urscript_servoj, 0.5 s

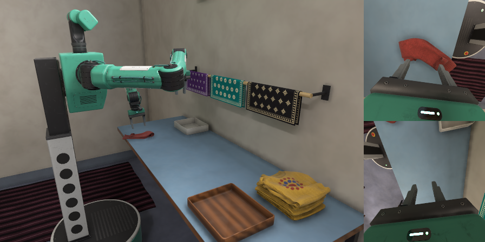R joints 89 49 -77 110 -86 101 -29, 545 -227 364, 1 1 -100, 100 1 1, 40. L joints 75 37 -112 128 54 -74 4, 378 116 84, 9 -3 -100, -99 9 -9, 76. Torso joints 738. Base. Camera -67 -1464 637, 42 85 -31, 89 -45 -3
servoj([1.5575, 0.8513, -1.3484, 1.9193, -1.5086, 1.7590, -0.5045]) # right
rq_move(162) # right
servoj([1.3031, 0.6424, -1.9554, 2.2351, 0.9502, -1.2829, 0.0693]) # left
rq_move(79) # left
set_torso([0.738])
set_base([0.000, 0.000, 0.0000])

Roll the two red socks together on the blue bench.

servoj([1.5583, 0.8524, -1.3477, 1.9229, -1.5077, 1.7593, -0.5018]) # right
servoj([1.3223, 0.5838, -1.8639, 1.9984, 1.2498, -1.2766, -0.0318]) # left
rq_move(58) # left
set_base([0.000, 0.000, 0.0001])
